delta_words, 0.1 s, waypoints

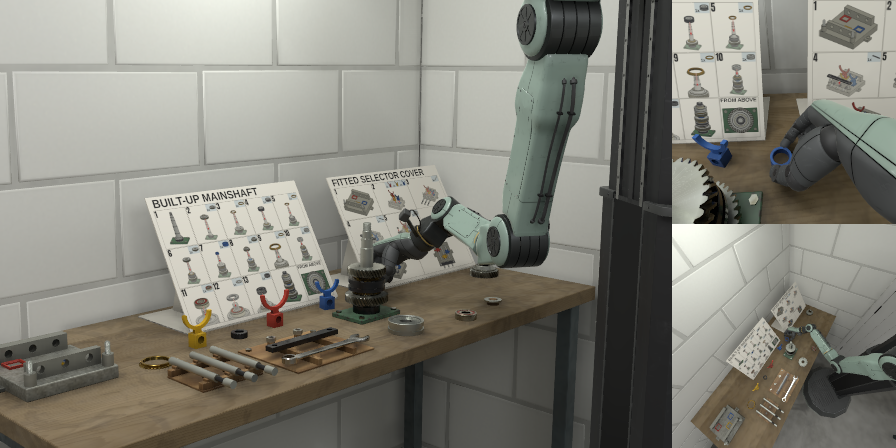R 71 512 2045, -51 82 -25, -44 0 90, 18, tips 20 30 148, 20 82 150, 8 52 84, -13 48 75. Base. Camera 1362, 0 17 98, 100 0 0

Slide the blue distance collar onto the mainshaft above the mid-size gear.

R up 12 ccw 1 close 14t500505499i501494499m500500497r500500499 B500500500
